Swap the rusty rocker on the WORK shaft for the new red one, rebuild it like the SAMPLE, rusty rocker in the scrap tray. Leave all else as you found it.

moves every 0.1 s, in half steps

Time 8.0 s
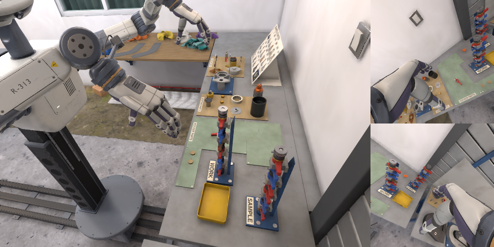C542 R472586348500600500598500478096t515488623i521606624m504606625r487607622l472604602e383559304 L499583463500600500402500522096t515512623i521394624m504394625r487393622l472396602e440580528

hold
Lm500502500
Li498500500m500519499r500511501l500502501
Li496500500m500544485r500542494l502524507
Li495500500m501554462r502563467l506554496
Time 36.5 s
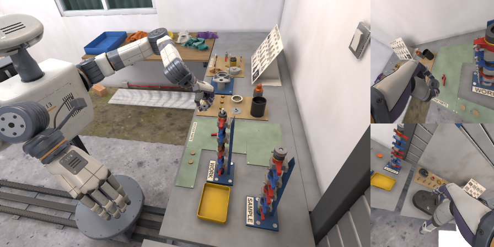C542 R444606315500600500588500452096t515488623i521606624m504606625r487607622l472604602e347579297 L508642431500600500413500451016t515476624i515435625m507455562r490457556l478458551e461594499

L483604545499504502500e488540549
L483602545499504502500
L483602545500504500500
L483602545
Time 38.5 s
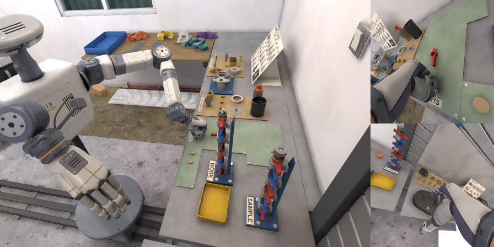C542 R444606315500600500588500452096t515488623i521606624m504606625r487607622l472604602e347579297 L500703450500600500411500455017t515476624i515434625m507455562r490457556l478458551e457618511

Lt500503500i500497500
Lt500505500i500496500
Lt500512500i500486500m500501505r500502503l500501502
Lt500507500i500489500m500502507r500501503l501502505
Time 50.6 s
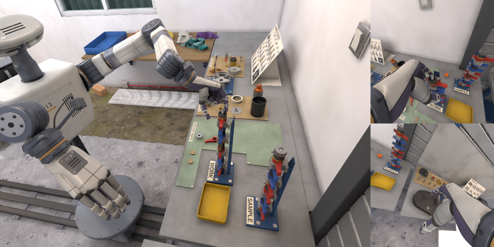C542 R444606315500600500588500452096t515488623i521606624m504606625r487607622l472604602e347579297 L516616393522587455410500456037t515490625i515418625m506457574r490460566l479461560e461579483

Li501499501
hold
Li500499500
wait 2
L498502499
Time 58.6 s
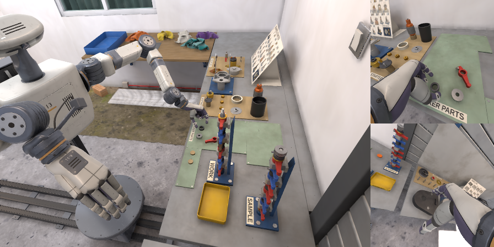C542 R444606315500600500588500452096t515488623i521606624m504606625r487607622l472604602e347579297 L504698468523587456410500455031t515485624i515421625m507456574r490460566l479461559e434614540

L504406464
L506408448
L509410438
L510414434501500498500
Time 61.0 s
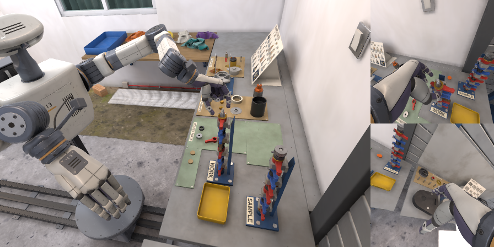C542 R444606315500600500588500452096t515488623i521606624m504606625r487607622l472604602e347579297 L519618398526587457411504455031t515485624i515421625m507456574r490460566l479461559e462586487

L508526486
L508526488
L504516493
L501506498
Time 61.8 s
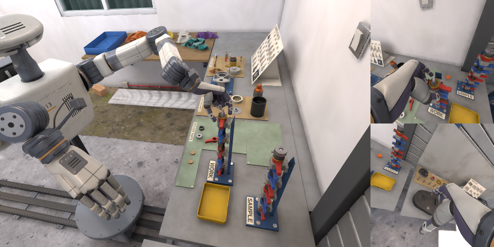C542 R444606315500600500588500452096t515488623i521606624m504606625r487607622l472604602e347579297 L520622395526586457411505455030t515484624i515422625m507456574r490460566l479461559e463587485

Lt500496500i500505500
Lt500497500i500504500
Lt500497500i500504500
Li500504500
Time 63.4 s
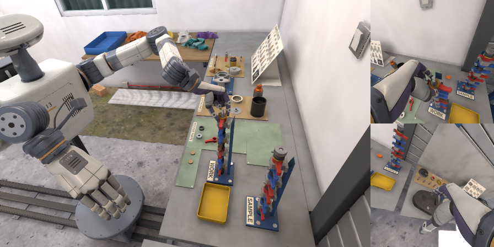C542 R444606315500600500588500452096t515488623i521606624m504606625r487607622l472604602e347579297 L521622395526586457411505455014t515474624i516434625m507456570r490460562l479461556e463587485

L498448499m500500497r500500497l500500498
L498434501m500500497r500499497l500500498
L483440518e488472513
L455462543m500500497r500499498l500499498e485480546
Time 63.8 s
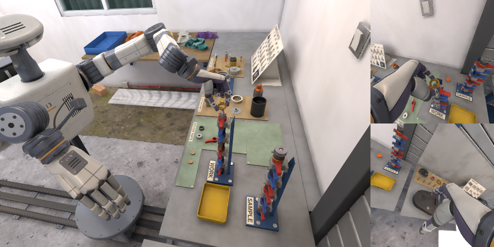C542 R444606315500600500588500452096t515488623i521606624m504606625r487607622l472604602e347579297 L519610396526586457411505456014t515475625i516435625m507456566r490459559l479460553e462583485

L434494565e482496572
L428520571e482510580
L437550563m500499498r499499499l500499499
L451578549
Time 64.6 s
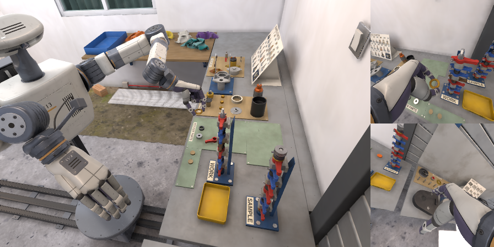C542 R444606315500600500588500452096t515488623i521606624m504606625r487607622l472604602e347579297 L500634415526586457411505455015t515475625i516435625m507455563r490458556l478458551e458593508

L480608519e501544517
L480608519e501540511
L480608519e501542511
L480606519e501542502
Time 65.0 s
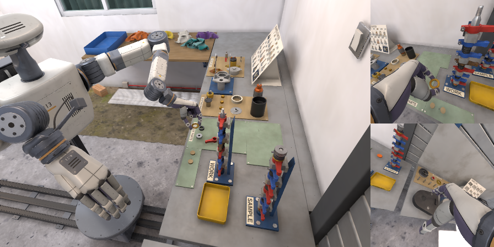C542 R444606315500600500588500452096t515488623i521606624m504606625r487607622l472604602e346579297 L495657420526586457411505455015t515475625i516435625m507455563r490458556l478458551e458602510

L480608519e502544501
L478608519e502546499
Re500500500 L481604517e503544497
L486600515e504540493
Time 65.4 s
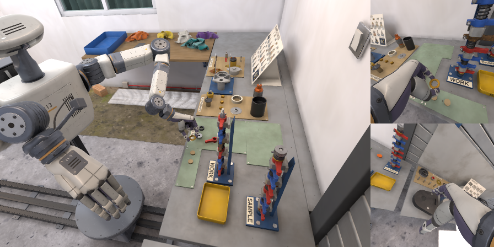C542 R444606315500600500588500452096t515488623i521606624m504606625r487607622l472604602e347579297 L491679423526586457411505455015t515475625i516435625m507455563r490458556l478458551e458611510

L489592511e502546492
L494582507e498558491
L497572503e499550489
L500560500e502534486
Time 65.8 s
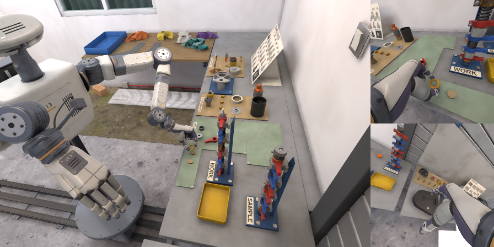C542 R444606315500600500588500452096t515488623i521606624m504606625r487607622l472604602e347579297 L490695425526587457411505455015t515475625i516435625m507455563r490458556l478458551e459621508

L500546500e501524488
L500532500e499520496
L500516500e498514501
L500506500
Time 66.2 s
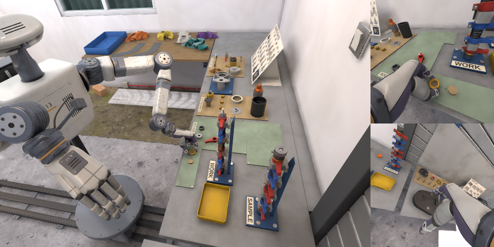C542 R444606315500600500588500452096t515488623i521606624m504606625r487607622l472604602e347579297 L490703425526586457411505456014t516474625i516434625m507455563r490458556l478458551e459625507

hold
hold
Lt500491498i501509498
Lt500497499i500503499
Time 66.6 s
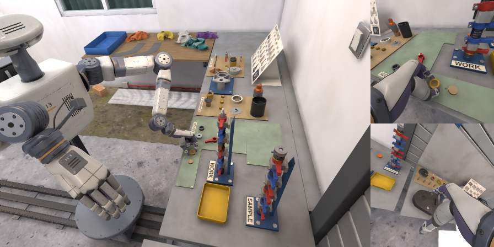C542 R444606315500600500588500452096t515488623i521606624m504606625r487607622l472604602e347579297 L490703425526586457411505456014t516474625i515434626m507455563r490458556l478458551e458626507

Lt500501500i500499500
Lt500504500i500497500
Lt500506500i501496500
Lt499512500i500490500m500501505r500500503l500502503
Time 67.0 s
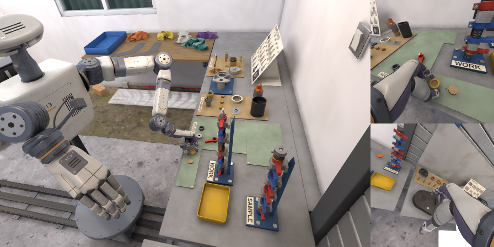C542 R444606315500600500588500452096t515488623i521606624m504606625r487607622l472604602e347579297 L490704425526586457411505456020t517477624i516429626m507455563r490458556l478458551e458626507

Lt498512500m500501506r500501504l500501503
Lt497511500i499495500m500500506r500502507l501502505
Lt497508500m499500506r500500504l501501503
Lt497506500m499500505r500500504
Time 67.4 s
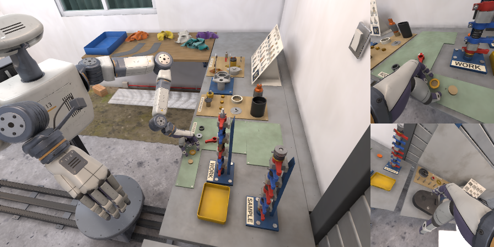C542 R444606315500600500588500452096t515488623i521606624m504606625r487607622l472604602e347579297 L490703425526586457411505455032t517486624i515422626m506456571r490459563l478460556e458626507

Lt496504500r500500502l500500502
Lm500500502r500500502
L500498500r500500502l500500502
L500480500t496502500
L500458500t496501500r500501501l501500501
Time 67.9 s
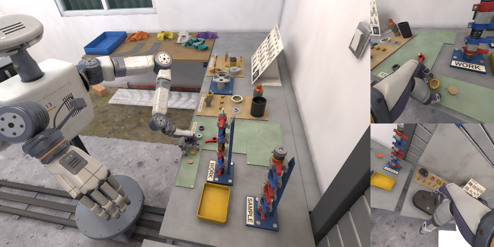C542 R444606315500600500588500452096t515488623i521606624m504606625r487607622l472604602e347579297 L490702425526587457411504455034t513489624i515422626m506456574r490459565l478460558e458625507

L505426497500500500500t500496500l501500501
L510406494t502495500e498456516
L518394486e501448513
L526392482499500502500t502498500e501452502
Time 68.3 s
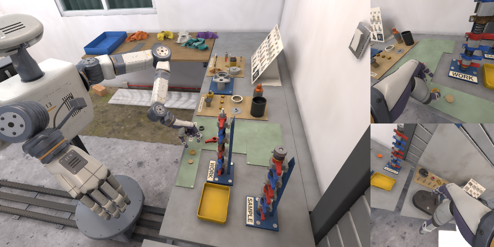C542 R444606315500600500588500452096t515488623i521606624m504606625r487607622l472604602e347579297 L492684424526586457411504455030t514485624i515422626m506456574r490460566l479460559e458617511

L531392479e502456501
Re502500501 L533394480499500502500e503456497
L533394478e504454495
L533394478499500502500
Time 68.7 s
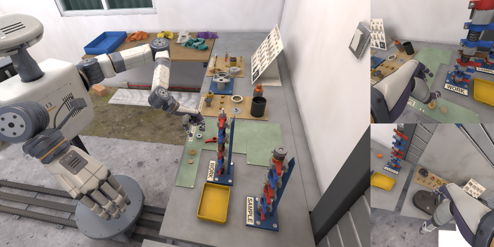C542 R444606315500600500588500452096t515488623i521606624m504606625r487607622l472604602e347579297 L498662419525587457411503455030t515484624i515422626m506456574r490460566l479460559e458608510

L533394478
L533394478
L533396478499500502500e504458478
L533394478e503452474
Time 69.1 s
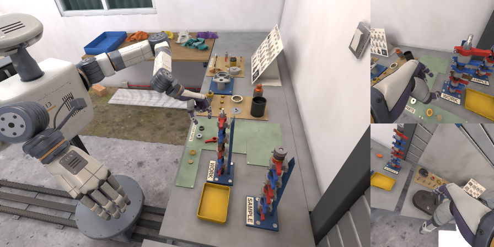C542 R444606315500600500588500452096t515488623i521606624m504606625r487607622l472604602e347579297 L505640415523587456411502455030t515484624i515422626m506456574r490460566l479460559e459600507

L533394478e504456472
L534394476498500499500e505458468
L535408470498500501500
L537424463
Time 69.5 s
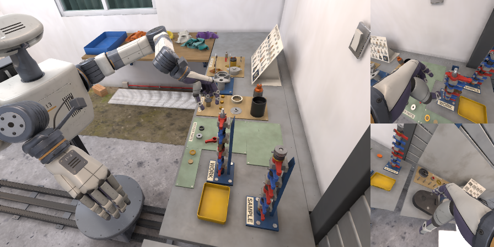C542 R444606315500600500588500452096t515488623i521606624m504606625r487607622l472604602e347579297 L512619410523587455411500455030t515484624i515422626m506456574r490460566l479460559e460591500

L534460451
L532498447
L523524455
L517532467
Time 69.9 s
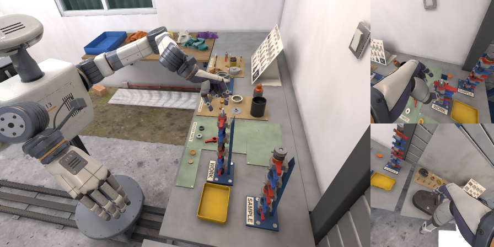C542 R444606315500600500588500452096t515488623i521606624m504606625r487607622l472604602e347579297 L518616400522587455410500456030t515484624i515422626m506456574r490460566l479460559e463589489

L512530480
L509528484e504506485
L506528487e503504488
L506526487
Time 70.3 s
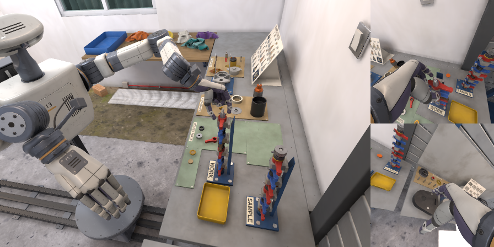C542 R444606315500600500588500452096t515488623i521606624m504606625r487607622l472604602e347579297 L520622396522587455411500455030t515484624i515422626m506456574r490460566l479460559e464591486

hold
hold
L499500502
hold
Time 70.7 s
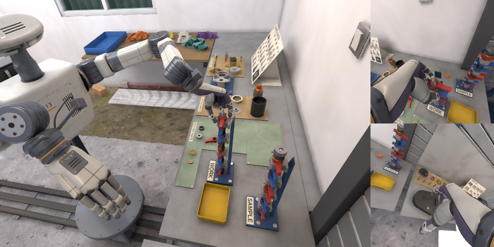C542 R444606315500600500588500452096t515488623i521606624m504606625r487607622l472604602e347579297 L521624395522587455411500455030t515484624i515422626m506456574r490460566l479460559e464592485

hold
hold
Lt500496500i500506499
hold
Lt500496500i500506500
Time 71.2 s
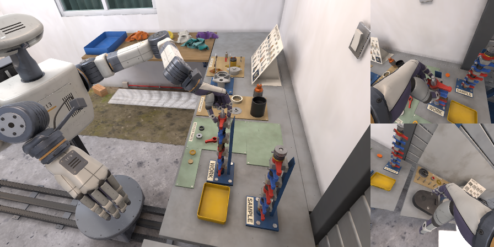C542 R444606315500600500588500452096t515488623i521606624m504606625r487607622l472604602e347579297 L521624395523587455411500455024t515481624i515427625m506456574r490460566l479460559e464592485

Lt500496500i500504500
Li500504500
Lt500496500i500505500
Lt500496500
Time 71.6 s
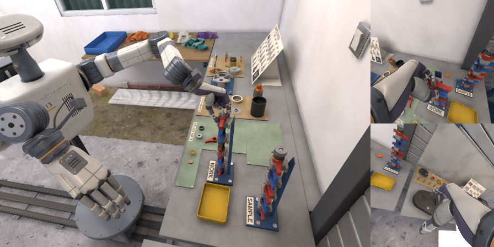C542 R444606315500600500588500452096t515488623i521606624m504606625r487607622l472604602e347579297 L521624395523587455411500455018t515477624i515432625m506456574r490460566l479460559e464592485

Lt500496500i500505500
Lt500496500i500505500
Lt500496500i500501500
Li501505499
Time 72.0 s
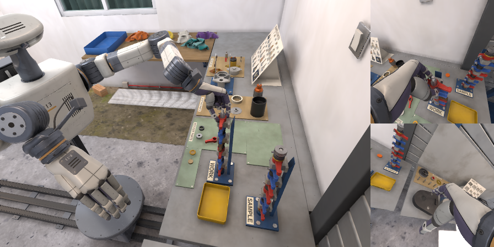C542 R444606315500600500588500452096t515488623i521606624m504606625r487607622l472604602e347579297 L521624395523586455411500455014t515474625i515433626m506456574r490460566l479460559e464592485

Lt501491498i502512497m500500498r500500498l500500499
Lt501484495i502519494m500500497r500500497l500500497
Lt502483495i503519494m500500497r500500497
L501490498t502481494i503520493m500500497r500500497l501500498
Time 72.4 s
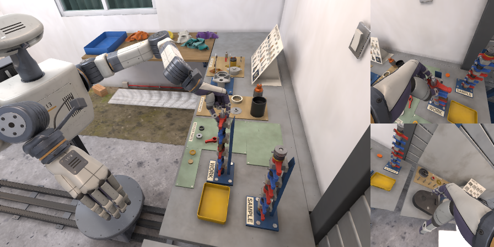C542 R444606315500600500588500452096t515488623i521606624m504606625r487607622l472604602e347579297 L521624395522587455411500455012t515473624i516435626m506456571r490460563l479460556e464592485

L501470498m500500497r500500497l501499498
L500448500t502482495m500500497r500500497l501499498
L498434499m500500497r500500497l500500498
L502430509m500500497r500499497l500500498
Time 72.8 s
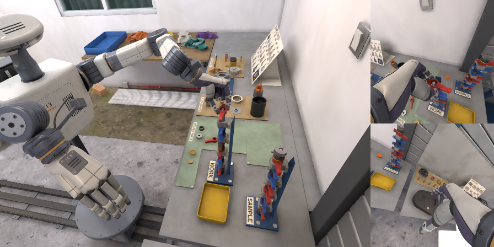C542 R444606315500600500588500452096t515488623i521606624m504606625r487607622l472604602e347579297 L521613395522587455410500455012t515473624i515435625m506456567r490460560l479460554e464589484

L510436524e491474510
L523456550m500500497r500499498l500499498e489482532
L536484579
L541516590
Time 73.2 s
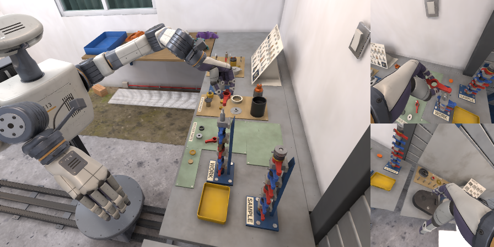C542 R444606315500600500588500452096t515488623i521606624m504606625r487607622l472604602e347579297 L526606407523587455411500455012t515473624i515435625m506456564r490459557l479459552e462586490

L540546588i503519494m500499498r499499499l500499499
L531572569
L523590550e493540546
L517600536r500498499e494538538
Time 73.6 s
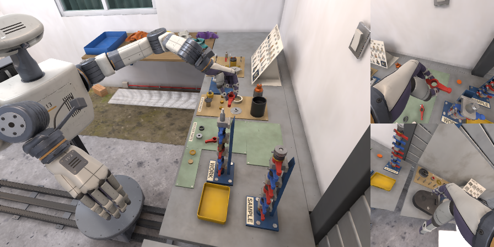C542 R444606315500600500588500452096t515488623i521606624m504606625r487607622l472604602e347579297 L532622420522587455410500455012t515473624i515435625m506455562r490458556l478458551e460594502

L514604531e493536533
L512604530
L512604532
L514604533
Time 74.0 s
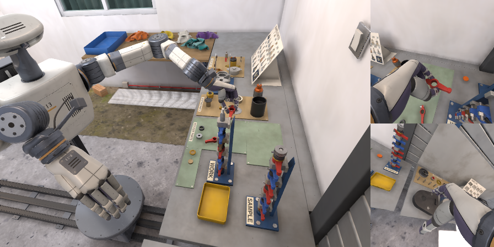C542 R444606315500600500588500452096t515488623i521606624m504606625r487607622l472604602e347579297 L535644427522587455410500455012t515473624i515435625m506455562r490457556l478458551e459602508

L514604531
L514602531e497534510
L514602531e498528508
L514604533
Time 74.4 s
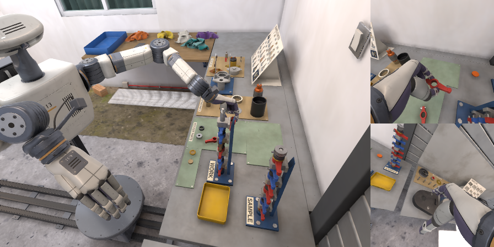C542 R444606315500600500588500452096t515488623i521606624m504606625r487607622l472604602e347579297 L538666433522587455410500455012t515473624i515435625m506455562r490457556l478458551e458610511

L514602531
L513600528
L508596523
L506586514e504530487
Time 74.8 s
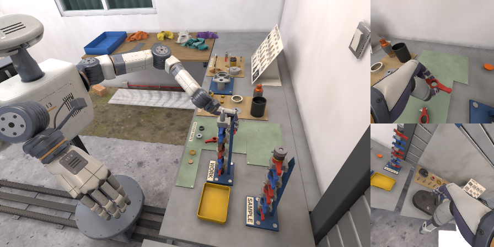C542 R444606315500600500588500452096t515488623i521606624m504606625r487607622l472604602e347579297 L541686439522587455410500455012t515473624i515435625m506455562r490457556l478458551e458618511

L504580507e505526483
L501570502
L499560502
L499542502
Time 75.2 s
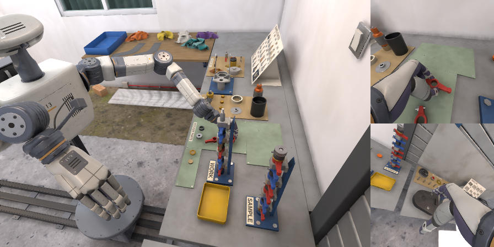C542 R444606315500600500588500452096t515488623i521606624m504606625r487607622l472604602e347579297 L541700439522587455410500456012t515473624i515435625m506455562r490457556l478458551e459624507

L500528500
L500516500
hold
hold
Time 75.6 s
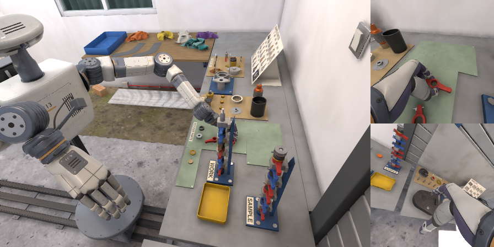C542 R444606315500600500588500452096t515488623i521606624m504606625r487607622l472604602e347579297 L541703439523587455410500455012t515473624i515435625m506455562r490457556l478458551e459626506

hold
Lt501490498i501510498
Lt500499500i500501500
Lt500502500i500498500
Lt500504500i500496500
Lt500510499i500489499m500500502r500501502l500501501
Lt500511500i500488500m500501506r500504504l501502505
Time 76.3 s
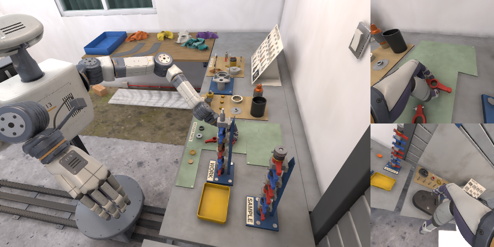C542 R444606315500600500588500452096t515488623i521606624m504606625r487607622l472604602e347579297 L541703439523587455411500455021t515478624i515430626m506455563r490457556l478458551e459626506

Lt500506500i500492500r500501505l500501503
Li500498500m500500506r500501503l501501505
Lm500500506r500499504l500501504
Lm500500505
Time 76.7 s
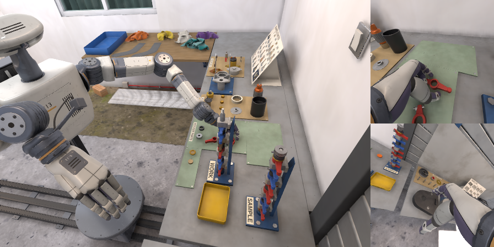C542 R444606315500600500588500452096t515488623i521606624m504606625r487607622l472604602e347579297 L541703439523587455411500455030t515484624i515422625m506456571r490459562l479460557e459626506

Lr500500503l500501502
L500498500r500500502
L500488500m500500501l501500501
L500468500r500501501
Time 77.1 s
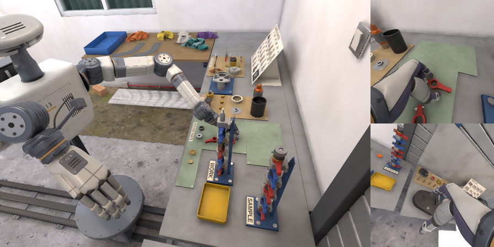C542 R444606315500600500588500452096t515488623i521606624m504606625r487607622l472604602e347579297 L541703439523587455411500455030t515484624i515422625m506456574r490459565l478461559e459626506

L495440496500498500500r500501501e501468513
L489414489
L479402478500494500500
L468402466500490500500
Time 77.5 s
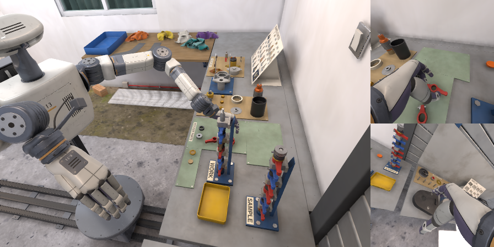C542 R444606315500600500588500452096t515488623i521606624m504606625r487607622l472604602e347579297 L539687437524586456412500453030t515484624i515422625m506456574r490460566l479461559e458619510

L460402458500488500500e505464495
L457404453499488502500e511462484
L456404450499486502500
L454406450502486501500
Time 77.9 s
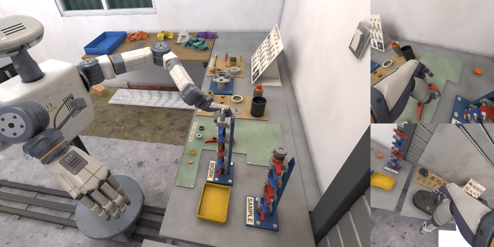C542 R444607315500600500588500452096t515488623i521606624m504606625r487607622l472604602e347580297 L530667428527586458416500445030t515484624i515422625m506456574r490460566l479461559e460612508

L454404450500486500500
L456408450500488500500e515464463
L456406450500488500500e514458456
L456408450500486500500e513456452
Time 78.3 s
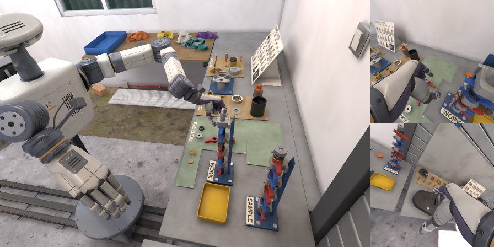C542 R444606315500600500588500452096t515488623i521606624m504606625r487607622l472604602e347578297 L521647418532586461422500438030t515484624i515422625m506456574r490460566l479461559e462604500

L456408450500486500500e511456445
L456404450500486500500e509450438
L460408451501484502500
L465412449499482502500
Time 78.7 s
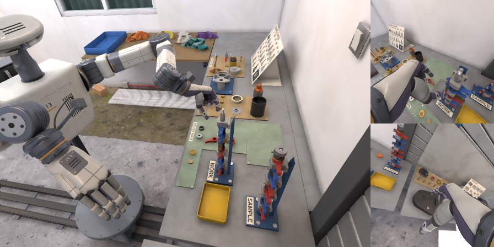C542 R444606315500600500588500452096t515488623i521606624m504606625r487607622l472604602e347579297 L512628408535586464429500430030t515484624i515422625m506456574r490460566l479461559e464595488

L480432453500478500500
L501460461500474500500
L521488469500472500500
L532508476500474500500
